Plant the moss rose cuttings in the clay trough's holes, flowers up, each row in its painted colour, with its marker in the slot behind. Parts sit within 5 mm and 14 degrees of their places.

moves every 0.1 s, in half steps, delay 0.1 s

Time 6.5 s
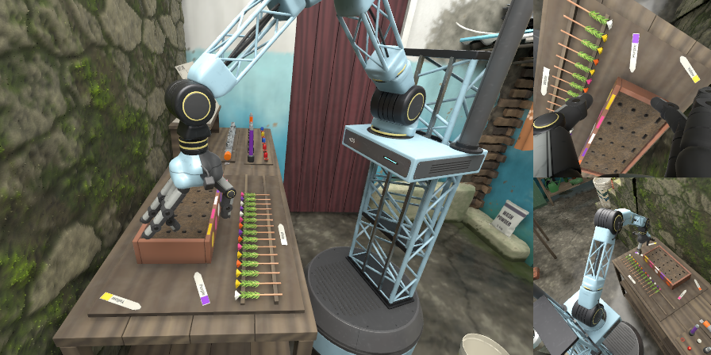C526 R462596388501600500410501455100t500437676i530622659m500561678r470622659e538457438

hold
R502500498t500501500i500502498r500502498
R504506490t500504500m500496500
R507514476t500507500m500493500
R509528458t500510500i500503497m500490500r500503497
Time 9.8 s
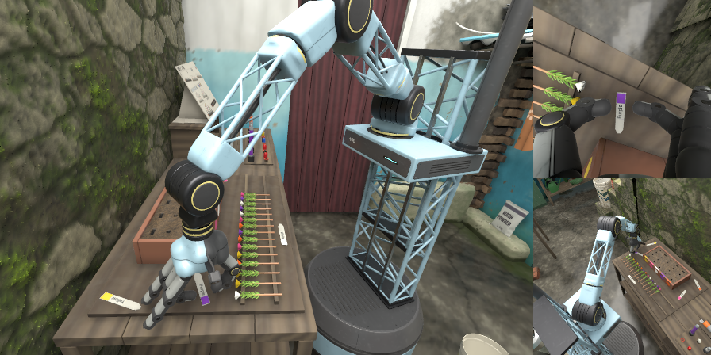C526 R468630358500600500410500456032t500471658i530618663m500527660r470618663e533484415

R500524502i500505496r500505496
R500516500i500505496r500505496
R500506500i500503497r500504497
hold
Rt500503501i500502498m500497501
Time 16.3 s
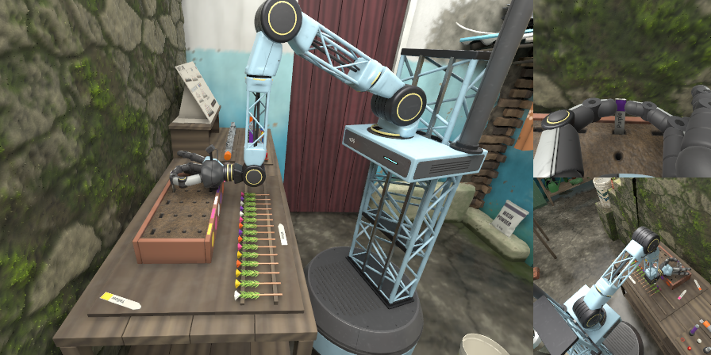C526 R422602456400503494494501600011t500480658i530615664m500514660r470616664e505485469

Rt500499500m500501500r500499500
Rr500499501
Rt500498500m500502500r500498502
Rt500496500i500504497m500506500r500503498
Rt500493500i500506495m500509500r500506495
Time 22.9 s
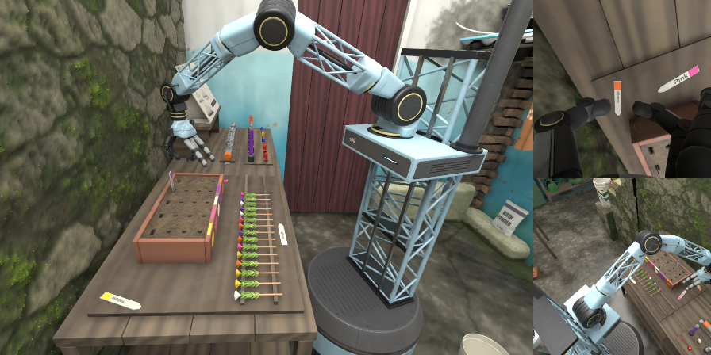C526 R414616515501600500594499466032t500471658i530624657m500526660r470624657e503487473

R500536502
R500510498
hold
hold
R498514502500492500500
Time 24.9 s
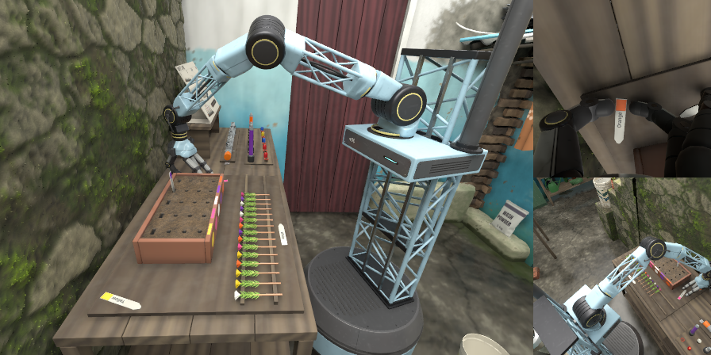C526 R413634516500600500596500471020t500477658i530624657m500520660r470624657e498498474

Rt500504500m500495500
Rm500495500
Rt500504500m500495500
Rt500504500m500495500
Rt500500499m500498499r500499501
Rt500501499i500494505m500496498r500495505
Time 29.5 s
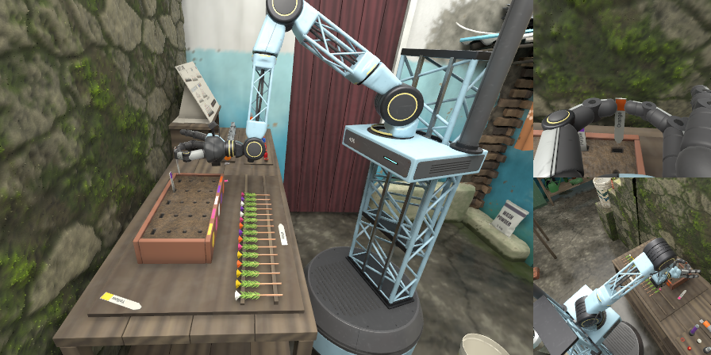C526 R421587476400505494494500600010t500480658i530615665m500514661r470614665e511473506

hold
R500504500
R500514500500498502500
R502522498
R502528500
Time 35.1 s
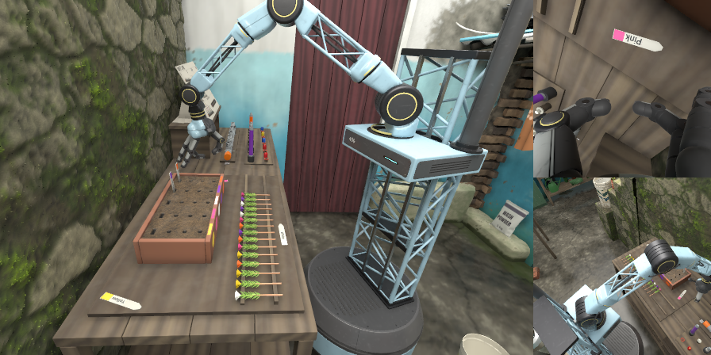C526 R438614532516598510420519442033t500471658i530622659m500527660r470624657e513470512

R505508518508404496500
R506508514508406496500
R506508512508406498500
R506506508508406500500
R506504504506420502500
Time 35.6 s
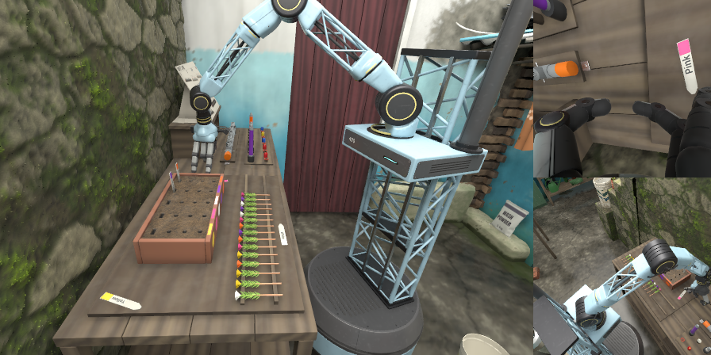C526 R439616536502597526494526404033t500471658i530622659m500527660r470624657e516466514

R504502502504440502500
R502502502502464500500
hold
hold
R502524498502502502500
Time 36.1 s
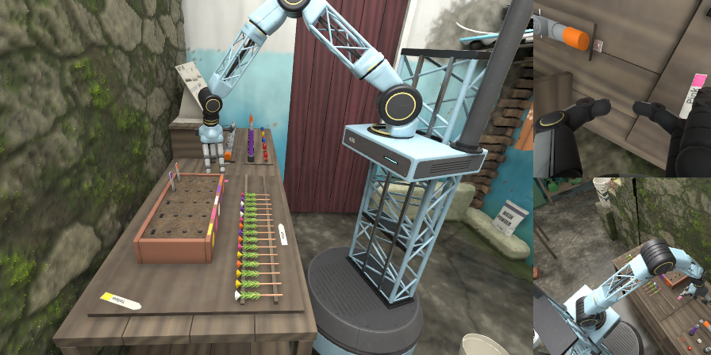C526 R439617537491596527531529409033t500471658i530622659m500527660r470624657e520462516

R502544498
R502546496
R500530500
R502514502
R500506500i500502498r500499501
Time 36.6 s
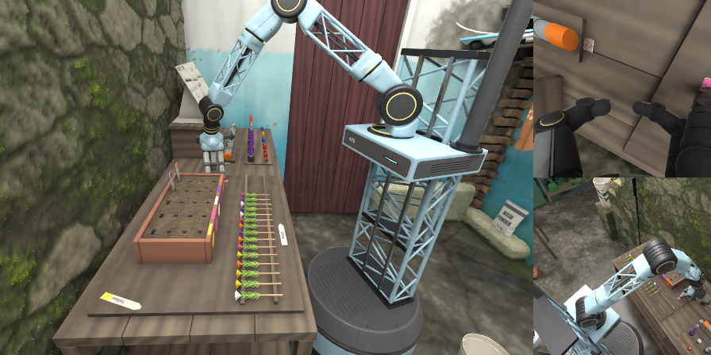C526 R439625536490596528530529409033t500471658i530623659m500527660r470624657e516467514

Ri500502498r500499501
Ri500503498
R504502500502502502500i500503497
R510502502502508502500i500503497
R518502505502516500500i500502498
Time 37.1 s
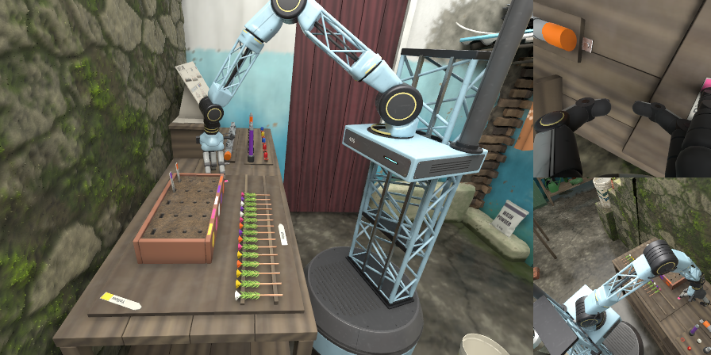C526 R440625537491596527528529408033t500471658i530625656m500527660r470624657e516467514

R532502509502528500500r500500501
R544502509502540500500
R554500508502546500500r500499501
R558500506502548500500i500499500
R558500502502550500500r500497502
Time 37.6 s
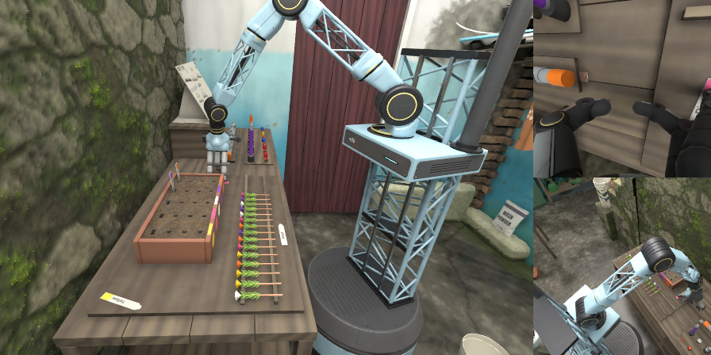C526 R452626539500596528495528404033t500471658i530626656m500527660r470624657e517464510

R556502498502550498500i500499501r500497503
R554502494502550498500i500498501r500497503
R554502490502548498500i500500501r500497503
R555502484502548496500r500498501
R553502480502550496500i500501499r500499500
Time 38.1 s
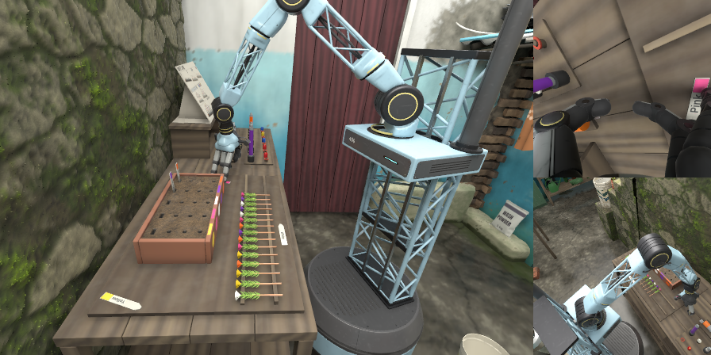C526 R466626536512596525453528416033t500471658i530626656m500527660r470622660e519462506

R549502476502550496500i500499501
R547504474502548496500r500502498
R543504469502548496500i500503497r500505495
R539504465500550496500i500503497r500506495
R535504463500550496500r500506494
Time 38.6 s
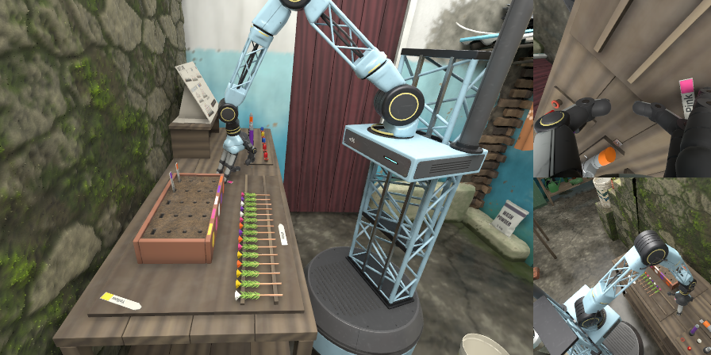C526 R478626529522596517421527445033t500471658i530623659m500527660r470622659e520459503

R531502461500548496500
R527500459500548496500i500502498r500505494
R523502457500550496500
R519502457500550498500
R514502454498548498500i500503497r500506493
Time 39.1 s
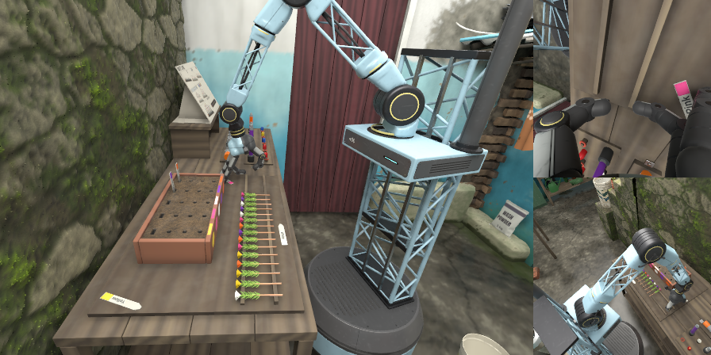C526 R485626519527596507406528481033t500471658i530622659m500527660r470625657e521459500

R510502454498548498500r500507491
R506502454498548498500i500504496r500508491
R502502456500550498500r500506492
R495502458500550498500i500505495r500503496
R491500460498548498500r500501500
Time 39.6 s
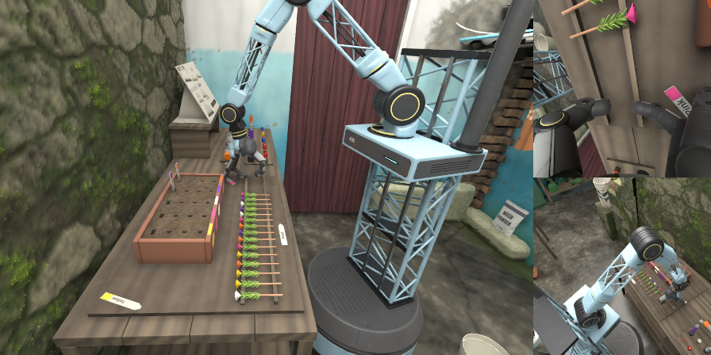C526 R486626505526596493408527528033t500471658i530623659m500527660r470627654e521458497

R489500464498544498500i500505495r500500501
R491502474498532498500i500505494r500501499
R493500482498520498500i500506494r500497502
R494490492500510500500i500506493r500499501
R490480500500500502500i500506493
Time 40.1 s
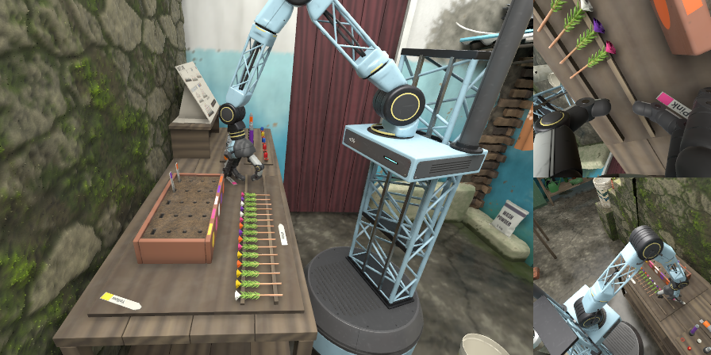C526 R484626499524596485418528550033t500471658i530624657m500527660r470625656e521458496

R460476509504488510500i500503496r500502498
R425480515509480518500i500502498r500500499
R399498521513472524500
R389516520513470526500r500502498
R407526519511472526500i500503498r500503497
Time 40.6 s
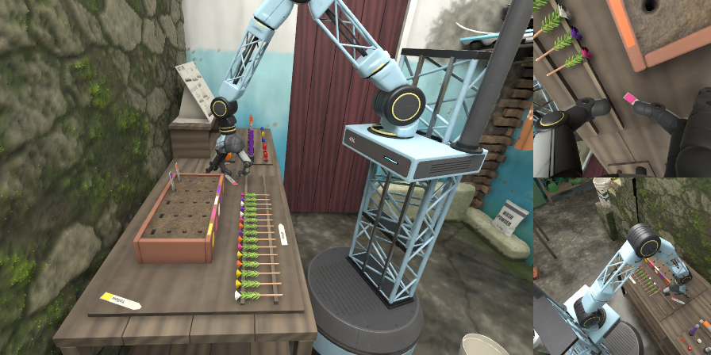C526 R467622502512599495408513538033t500471658i530624658m500527660r470621660e522457493

R435524514507478522500r500503497
R468514505504488514500i500501499r500505496
R490506502r500503497
hold
R502500500r500504496
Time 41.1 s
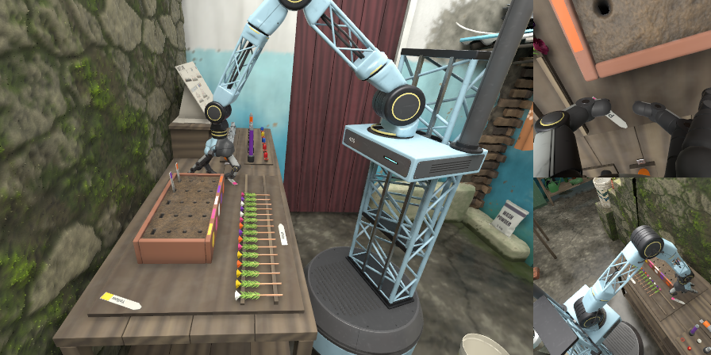C526 R455627505500600500404500526033t500471658i530625656m500527660r470621660e518461492

R500496500500502502500
R500482496492512504500r500505496
R502460488482526507500r500505496
R503428476474538513500
R505406460469546515500r500501499
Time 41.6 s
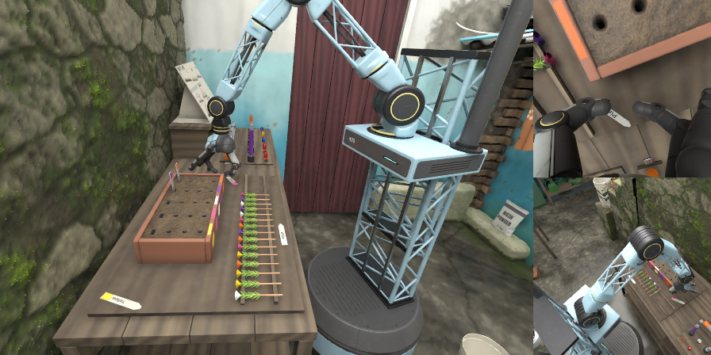C526 R456619502494599490409498542033t500471658i530625657m500527660r470624657e525454500

R506392448471546515500r500501499
R506392442477544515500
R504398440486540510500
R504404438494536504500
R502410440498532500500e570452440
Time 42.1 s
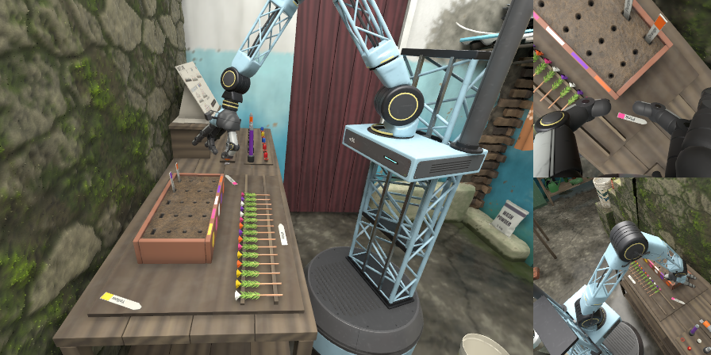C526 R456594489477595479430499572033t500471658i530625657m500527660r470623658e542439501

R504414442498532500500e568458456
R504418448500532500500e563464470
R502424446500532500500e559470476
R502428446500532500500e553476478
R502434452500534500500e549478476
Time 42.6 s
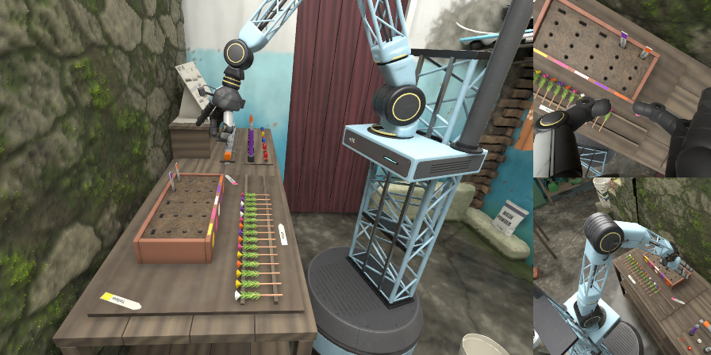C526 R457570473471595487457499590033t500471658i530625657m500527660r470623658e563427489

R502442456500538500500e541482473
R501452458500540500500e533488473
R501466468500538500500e523492475
R501480480500532500500e513498474
R500492490500520500500
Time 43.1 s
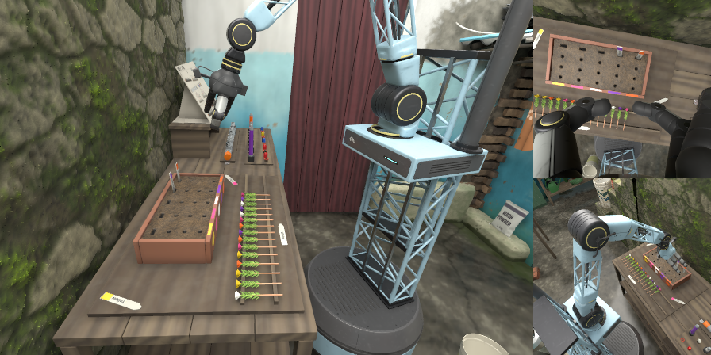C526 R458559464468595497489499599033t500471658i530625657m500527660r470623658e571424482

R500498496500508500500
hold
hold
R506508514494500492500
R513518532489500484500
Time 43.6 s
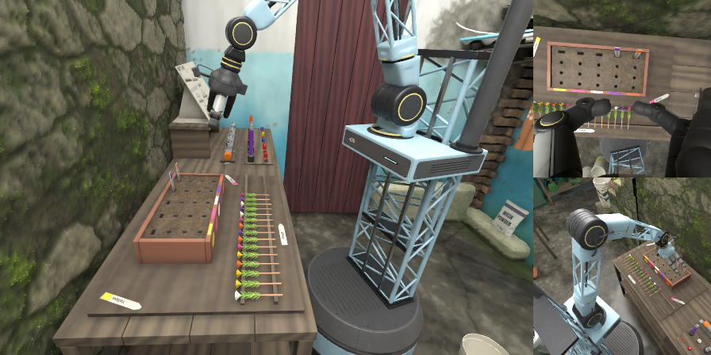C526 R458559463469595498493500600033t500471658i530625657m500527660r470623658e571424481

R522538561483496479500e471508529
R533554577483492479500e465514521
R535558577485480481500e459516527
R528552569488464486500
R526550565492454488500
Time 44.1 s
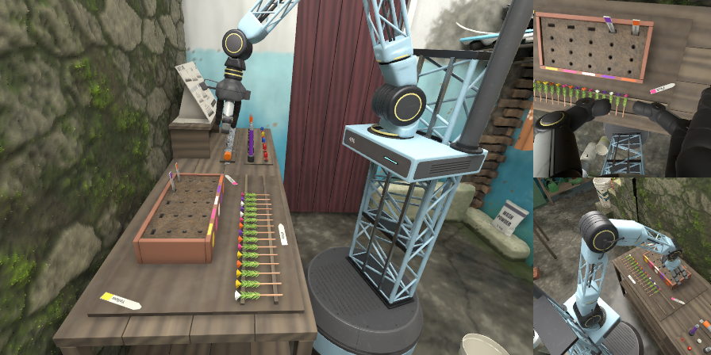C526 R466572481488598482480515597033t500471658i530625657m500527660r470623658e561428490

R530556571494444486500
R533562575495434484500
R535572585497426484500
R537578591499420482500
R541582589501416482500
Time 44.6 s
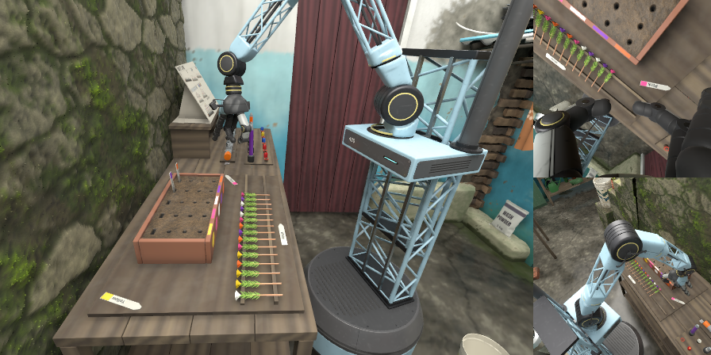C526 R475589502514597479430525567033t500471658i530625657m500527660r470623658e544438504

R539582589502414486500
R541580587502412492500
R541578583502408498500
R536572571502404500500
R528560557502402500500e482520511
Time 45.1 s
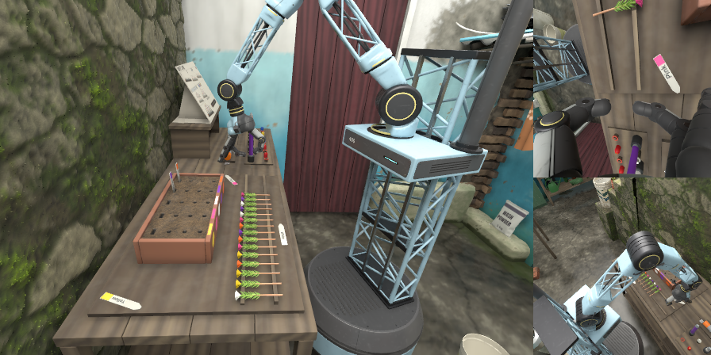C526 R486610525530595500405530495033t500471658i530625657m500527660r470623658e531450513

R519542537502412502500e490510504
R511526518502432502500
R506512506502458502500
hold
hold
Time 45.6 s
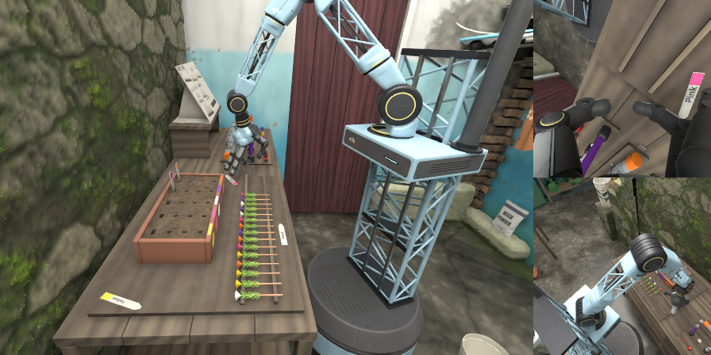C526 R489617530525596515420530448033t500471658i530625657m500527660r470623658e530451514

hold
R500502500
R502522500
R504540500502500502500
R504544500
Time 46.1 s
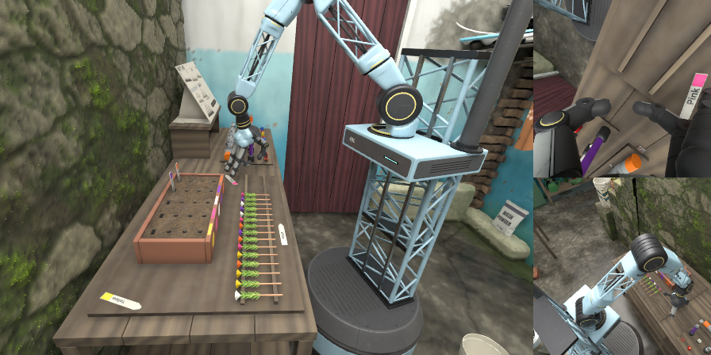C526 R489621531525596516419529449033t500471658i530625657m500527660r470623658e527454513

R502532498
R502514500
R500504500
Rr500502498
hold
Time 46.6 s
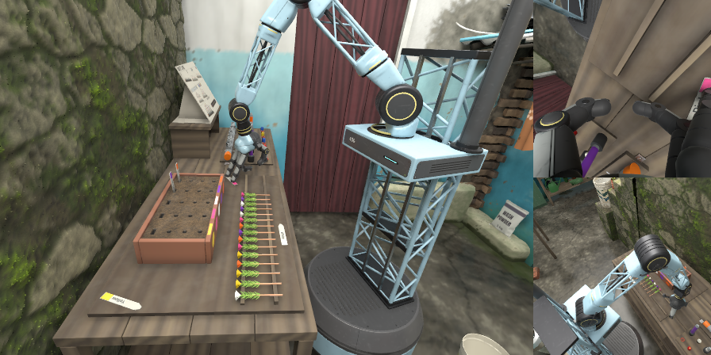C526 R490625530524596516419529449033t500471658i530625656m500527660r470624658e525456513

hold
R504500494500506498500r500503497
R507502484500516498500
R509502468500530500500
R512500454500540500500
R512500446500548498500
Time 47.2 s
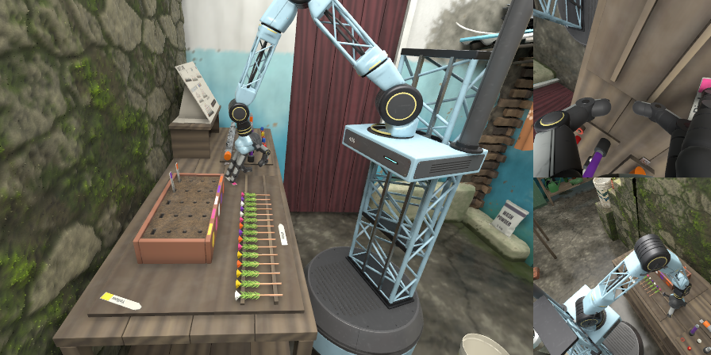C526 R491625526526596512412528462033t500471658i530625657m500527660r470625657e525456511

R508500442500550498500
R502500442500552498500r500499500
R498500440500552500500
R494502440498552500500r500499500
R490502442498550500500r500503496
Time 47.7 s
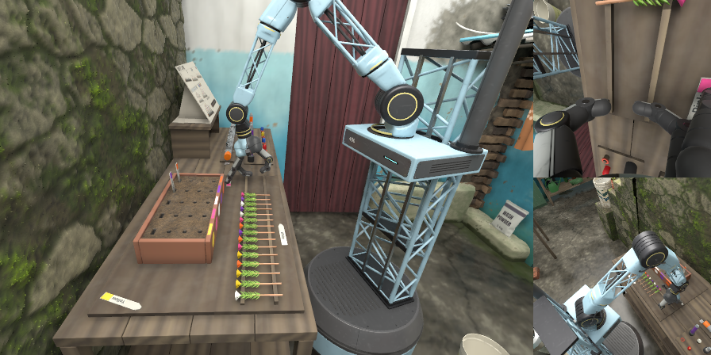C526 R492625510528596499404528506033t500471658i530625657m500527660r470621660e524456506

R486502443498548498500
R482502447498546498500r500505494
R483500461498536498500r500505494
R489498476498522498500r500505494
R492490490498510500500r500505493
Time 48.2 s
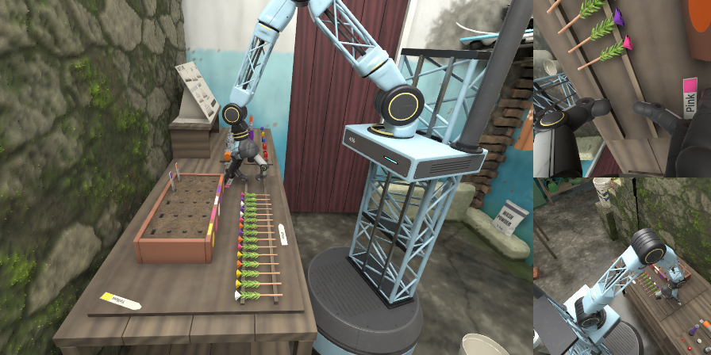C526 R488625498526596489413528541033t500471658i530625657m500527660r470621660e523456503

R488480498500502504500r500506493
R458476507506492514500r500504495
R422482509511486524500r500503497
R394498512513484530500
R383514516513486532500r500503497
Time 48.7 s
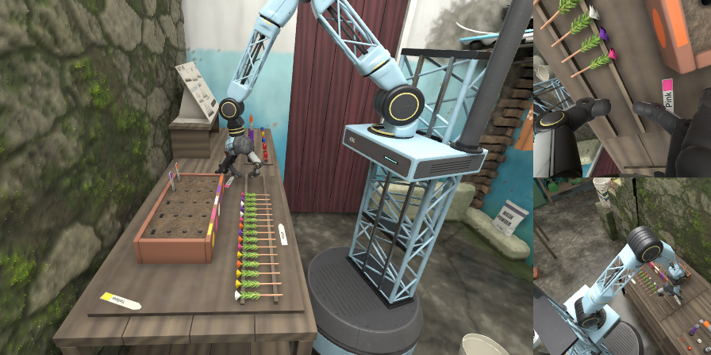C526 R476621498514599494410516540033t500471658i530625657m500527660r470621660e525454498

R401526515509490524500r500503497
R430526508506494514500r500503497
R464516505r500503497
R488506504r500503497
Rr500503497
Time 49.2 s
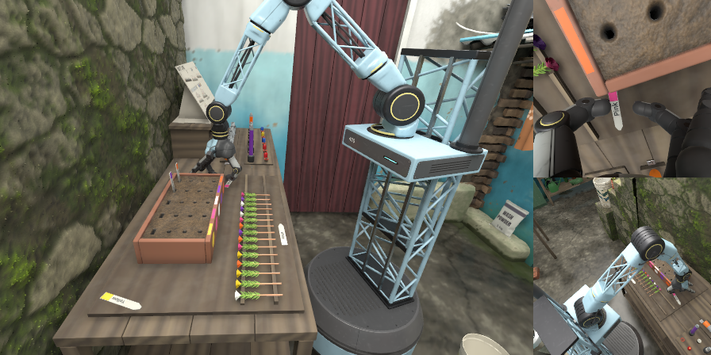C526 R457626500501600500406501535033t500471658i530625657m500527660r470620661e519460496

Rr500503497
R504498500r500506495
R520488503498496496500
R544474506496492490500e521478525
R576466511495484478500e529472535
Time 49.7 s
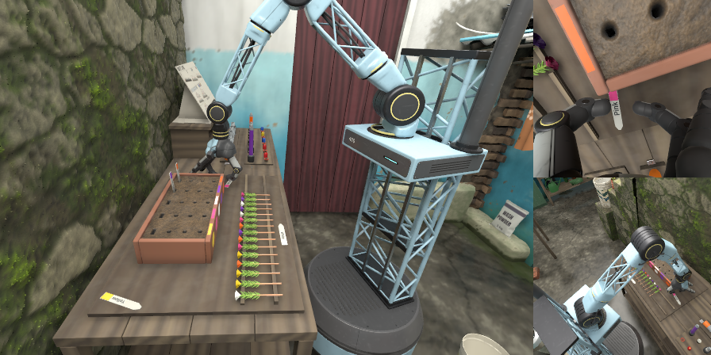C526 R459624501502600499406502533033t500471658i530625657m500527660r470623659e522457498

R600464513491480470500e529474537
R614470514491480468500e527476531
R614476512493482472500e525478521
R596488509497488480500e520484513
R570498506498494488500
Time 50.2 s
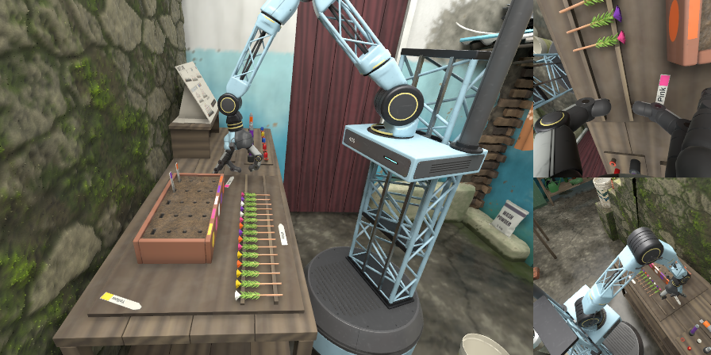C526 R486617504525597496405525516033t500471658i530625657m500527660r470624657e529450505

R538502503
hold
R500500500
hold
R500504500
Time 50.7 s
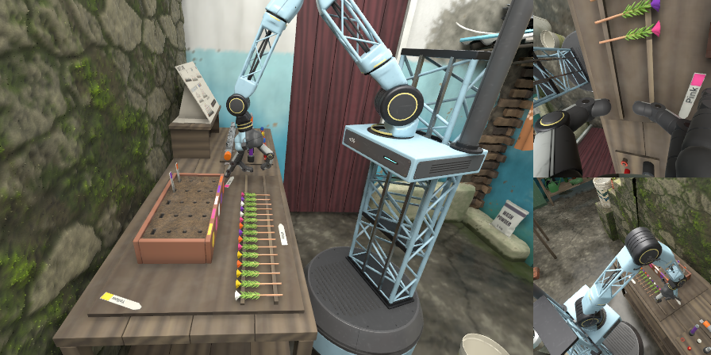C526 R493617505528596496405529515033t500471658i530625657m500527660r470624657e530450505

R500524500
R500542500
R498544500
R500530498
R502516498500500500500
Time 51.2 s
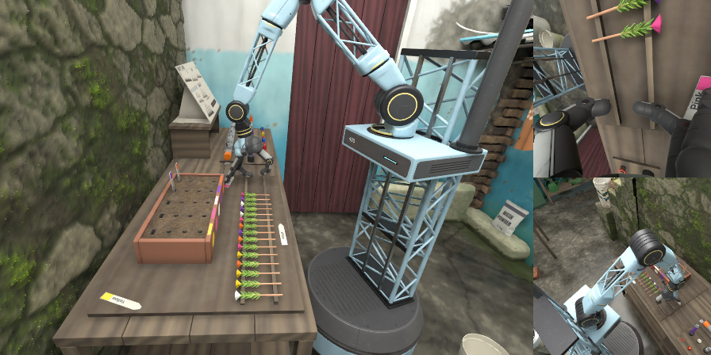C526 R493625505529596496406529515033t500471658i530625657m500527660r470624657e524455506

Rr500502498
hold
hold
R500500508
R499500516
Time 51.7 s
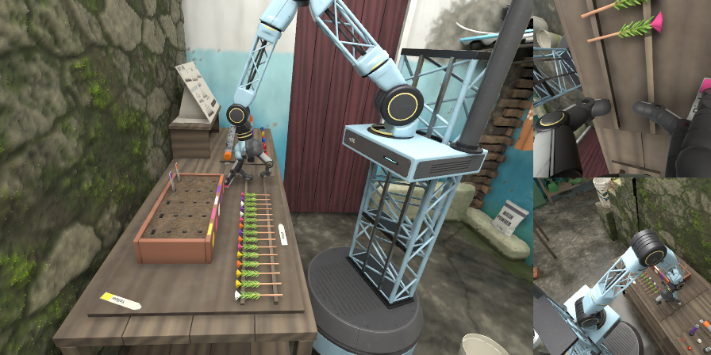C526 R493626504528596496405528515033t500471658i530626656m500527660r470625657e524455506

R499502518i500499501r500501499
R501500516
R498490510
R488478504500500502500i500500499
R454476492502500514500i500499500r500500499
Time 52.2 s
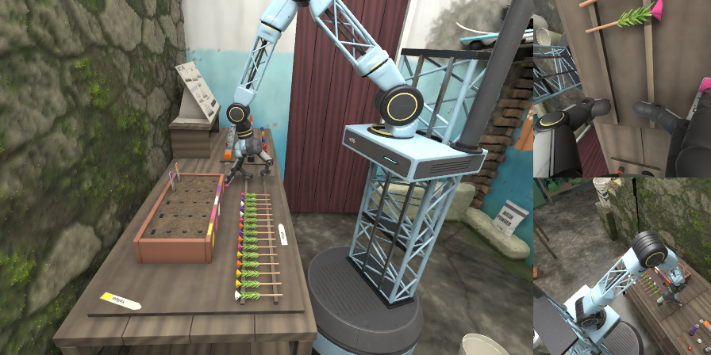C526 R492624508528596496405528515033t500471658i530625657m500527660r470625657e526454508

R419482483505500526500
R391498478505500534500i500501500r500502498
R381516478505500536500r500505496
R401526483503500526500r500505496
R428526486504500514500r500503497
